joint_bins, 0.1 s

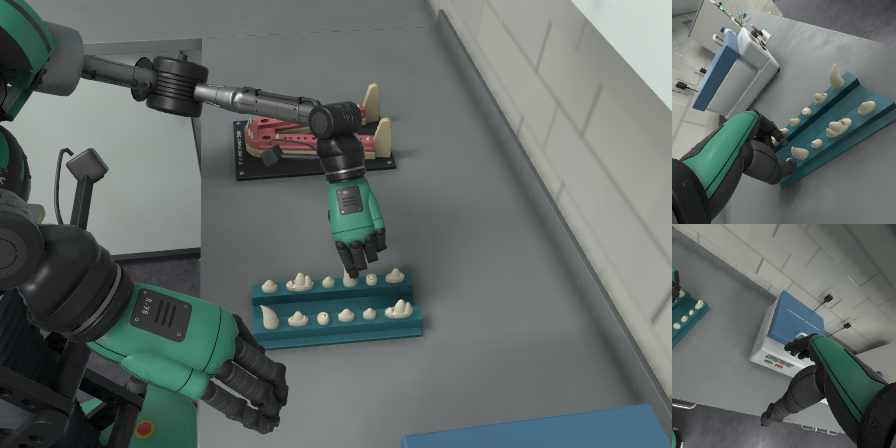R joints 69 70 -32 123 -105 98 -138, 427 -278 323, 0 0 -100, 100 0 0, 96, tips 15 -12 123, 21 106 124, 4 106 125, -13 107 122, -28 104 102. L joints 56 30 -47 83 75 -72 -49, 558 82 81, 17 3 -98, -16 99 0, 12, tips 16 -28 124, 16 -66 125, 6 -44 74, -10 -40 66, -21 -39 60. Torso joints 329. Camera 537 -549 800, -1 70 -71, 100 4 3

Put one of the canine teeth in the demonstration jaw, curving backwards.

128 128 128 128 128 128 128 255 128 128 128 128 128 128 128 128 128 128 128 128 128 128 128 126 127 127 126 127 130 126 31 128 128 128 128 128 128 128 128 128 128 128 128 128 128 128 128
